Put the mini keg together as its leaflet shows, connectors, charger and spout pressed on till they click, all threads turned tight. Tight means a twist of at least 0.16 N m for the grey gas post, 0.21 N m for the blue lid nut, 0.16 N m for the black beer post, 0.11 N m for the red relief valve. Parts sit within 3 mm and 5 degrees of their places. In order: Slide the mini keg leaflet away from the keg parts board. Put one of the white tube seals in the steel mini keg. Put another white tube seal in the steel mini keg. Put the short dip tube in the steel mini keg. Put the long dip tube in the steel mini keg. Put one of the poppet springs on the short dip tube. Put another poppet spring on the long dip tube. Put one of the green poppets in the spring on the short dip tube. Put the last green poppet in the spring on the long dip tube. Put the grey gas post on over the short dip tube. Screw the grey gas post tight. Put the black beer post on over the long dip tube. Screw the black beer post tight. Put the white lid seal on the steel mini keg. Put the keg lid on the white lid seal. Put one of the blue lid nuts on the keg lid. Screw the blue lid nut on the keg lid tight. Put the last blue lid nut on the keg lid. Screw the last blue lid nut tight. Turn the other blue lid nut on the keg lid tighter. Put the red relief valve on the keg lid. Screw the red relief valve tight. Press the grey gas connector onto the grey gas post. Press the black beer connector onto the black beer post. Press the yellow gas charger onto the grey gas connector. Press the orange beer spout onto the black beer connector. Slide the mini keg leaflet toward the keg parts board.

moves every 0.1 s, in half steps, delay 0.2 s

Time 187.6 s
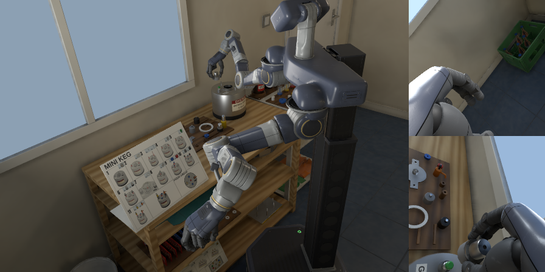C532 R503677700500600500406500467028t515524624i524567626m506568625r490542556l478542551e544665651 L486683403500600500593500537044t515483624i524424626m507423625r490460566l479461560e502660478

R509548500499482502500
R505546498500492500500
R503530497500498500500
R503516499
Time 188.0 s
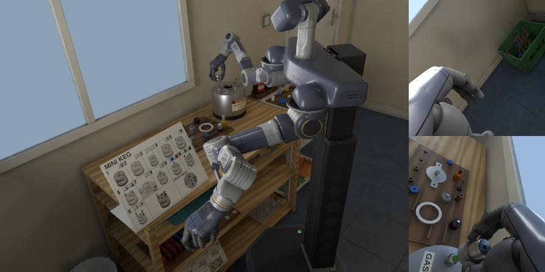C532 R505685701500600500412500453028t515524624i524567626m506568625r490542556l478542551e549665652 L486682403500600500593500538044t515483624i524424626m507423625r490460566l479461560e502660478

R503508499
hold
hold
hold
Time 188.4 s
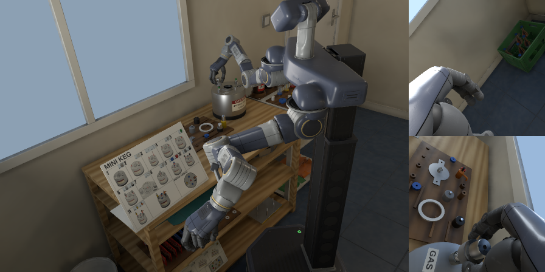C532 R505688701500600500412500453028t515524624i524567626m506568625r490542556l478542551e549667652 L486682403500600500593500537044t515483624i524424626m507423625r490460566l479461560e502660478

R502510496t502517496i498490497r500501499
R503522497
R503526497
R503524497
R503520497m501493497
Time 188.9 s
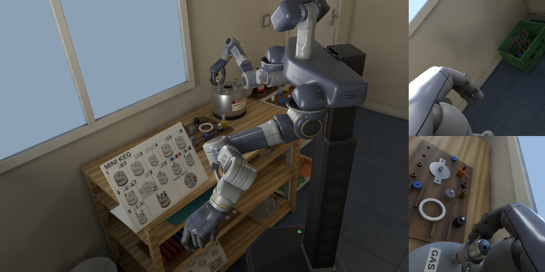C532 R505691701500600500412500453028t516524624i523567625m506567625r490543556l478542551e550669651 L486682403500600500593500538044t515483624i524424626m507423625r490460566l479461560e502660478

R503514499
R501514498
R501516498
R501512498
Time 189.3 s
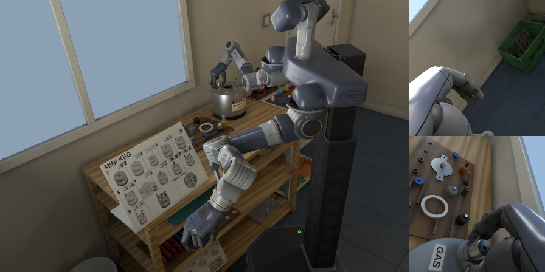C532 R505696701500600500412500453028t516524624i523567625m507568625r490543556l478542551e550671650 L486682403500600500593500538044t515483624i524424626m507423625r490460566l479461560e502660478

R503506497
R503502497
hold
hold
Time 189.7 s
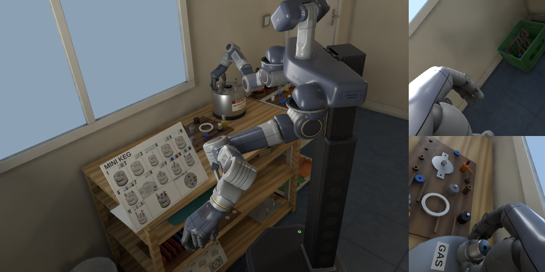C532 R505698701500600500412500453028t515524624i523567625m507568625r490543556l478542551e550671650 L486682403500600500593500538044t515483624i524424626m507423625r490460566l479461560e502660478

R503502499500504500500
R503502499500518500500
R503502499500554500500
R503502499500590500500
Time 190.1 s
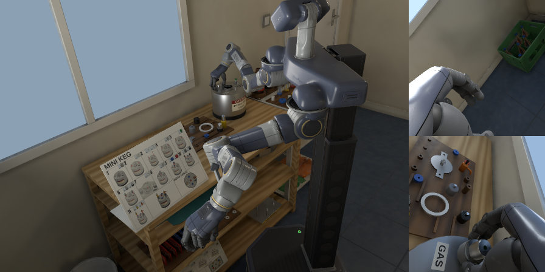C532 R505698701500600500409500458028t515524624i523567625m507568625r490543556l478542551e550673649 L486683403500600500593500538044t515483624i524424626m507423625r490460566l479461560e502660478

R503502499500608500500
R504502500500612500500
R504502500500612500500
R505502498500612500500
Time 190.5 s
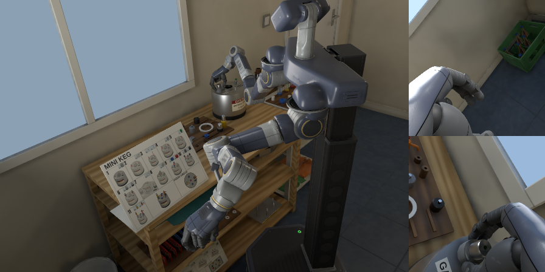C532 R505698701500600500408500540028t515524624i523567625m507568625r490543556l478542551e550689636 L486683403500600500593500538044t515483624i524424626m507423625r490460566l479461560e502660478

R505502498500612500500
R503502497500612500500
R503502497500612500500
R503502497500612500500e461490493
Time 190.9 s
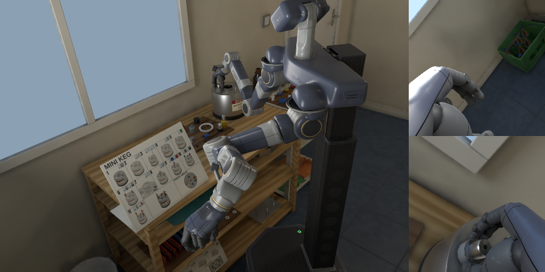C532 R505698701500600500458500591028t515525624i523567625m507568625r490543556l478542551e546696626 L486683403500600500593500538044t515483624i524424626m507423625r490460566l479461560e502660478

R503502497498612499500
R503502497498612499500
R503502497501614498500
R503502497501612498500
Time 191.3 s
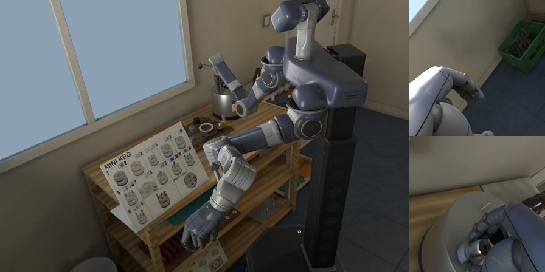C532 R505698701499600500548501588028t515525624i524567625m507568625r490543556l478542551e536691626 L486682403500600500593500537044t515483624i524424626m507423625r490460566l479461560e502660478

R503500497499600497500
R505500498498588499500
R503500497500570500500e455432517
R503500497500538500500
